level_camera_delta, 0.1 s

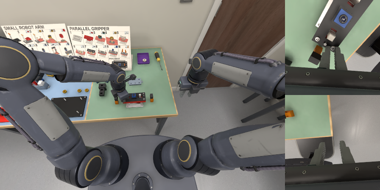R 221 499 313, 0 100 0, 100 0 7, 32. L -117 593 336, 0 100 0, 53 0 -85, 9. Base. Head -4 58. Camera 671, 0 85 53, 100 0 0

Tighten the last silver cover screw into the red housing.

R500500500 L500500500501500500515
